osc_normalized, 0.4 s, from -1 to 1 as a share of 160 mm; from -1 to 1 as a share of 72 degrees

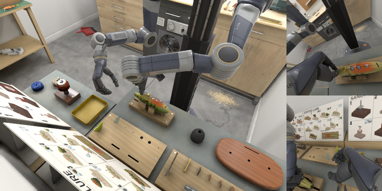R 482 -181 986, 0 75 -67, 100 0 0, 38, tips 15 20 124, 21 73 125, 4 73 125, -13 74 121, -28 76 110. L 412 -62 974, 7 3 -100, 94 33 7, 0, tips 16 -39 124, 17 -50 125, 6 -45 64, -10 -42 57, -21 -41 52. Base. Camera 878 237 1569, -56 -35 -75, -55 84 2

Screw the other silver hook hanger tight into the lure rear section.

[-0.001, -0.001, 0.000, 0.000, 0.000, 0.000, 0.20, 0.000, 0.000, 0.000, 0.000, 0.000, 0.000, 0.000, 0.000, 0.000, 0.000, 0.000, 0.000, 0.000, 0.000, 0.000, -0.005, -0.006, 0.003, -0.012, 0.016, -0.080, 1.00, 0.000, 0.000, 0.000, 0.000, 0.000, 0.000, 0.000, 0.000, 0.000, 0.000, 0.000, 0.000, 0.000, 0.000, 0.000, 0.000, 0.000, 0.000]
